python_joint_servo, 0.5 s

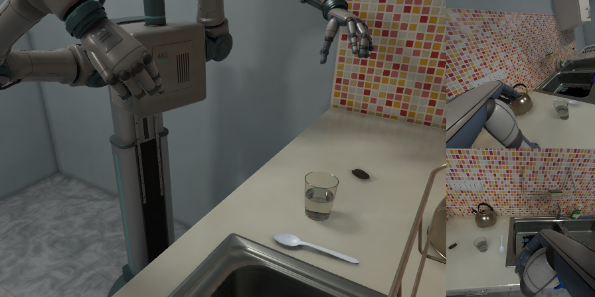R joints 137 79 74 96 -39 -94 70, 515 -313 304, -5 56 -83, 98 -13 -15, 0, tips 22 45 80, 18 50 119, 6 36 87, -9 32 78, -19 32 71. L joints 170 -17 -29 113 110 -73 -57, 547 196 287, 22 -44 -87, -91 22 -34, 93, tips 15 10 122, 21 -103 119, 4 -105 123, -13 -106 119, -28 -102 98. Torso joints 743. Camera 1051 -658 502, -66 61 -44, 68 73 0
right.servo_j([2.384, 1.374, 1.296, 1.669, -0.684, -1.641, 1.219])
right.gripper.move(0.000)
right.move_thumb(0.022, 0.045, 0.080)
right.move_index(0.018, 0.050, 0.119)
right.move_middle(0.006, 0.036, 0.087)
right.move_ring(-0.009, 0.032, 0.078)
right.move_little(-0.019, 0.032, 0.071)
left.servo_j([2.960, -0.303, -0.504, 1.972, 1.916, -1.272, -1.002])
left.gripper.move(0.093)
left.move_thumb(0.015, 0.010, 0.122)
left.move_index(0.021, -0.103, 0.119)
left.move_middle(0.004, -0.105, 0.123)
left.move_ring(-0.013, -0.106, 0.119)
left.move_little(-0.028, -0.102, 0.098)
torso.move(0.743)

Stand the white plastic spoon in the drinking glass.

right.servo_j([2.205, 1.334, 1.284, 1.570, -0.495, -1.398, 0.640])
right.move_thumb(0.021, 0.045, 0.080)
right.move_middle(0.006, 0.037, 0.087)
right.move_ring(-0.009, 0.031, 0.078)
